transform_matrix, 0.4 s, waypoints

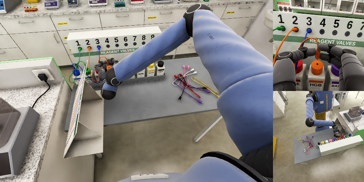R 838 -14 987, 100 -9 -1, -9 -100 2, 5, tips 0 -17 158, 15 8 160, -15 13 160. Base. Camera 132 -23 1507, 62 -16 -77, -25 -97 0
matrix: 0.007 -0.094 0.996 0.838 0.017 -0.995 -0.094 -0.014 1.000 0.017 -0.005 0.987; gripper: 0.005; thumb: 0.000 -0.017 0.158; index: 0.015 0.008 0.160; middle: -0.015 0.013 0.160
base: 0.000 0.000 0.000

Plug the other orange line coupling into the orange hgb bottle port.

matrix: -0.012 -0.094 0.996 0.833 0.011 -0.996 -0.094 -0.014 1.000 0.010 0.013 0.973; gripper: 0.000; thumb: 0.000 -0.005 0.152; index: 0.015 -0.003 0.154; middle: -0.015 0.003 0.155
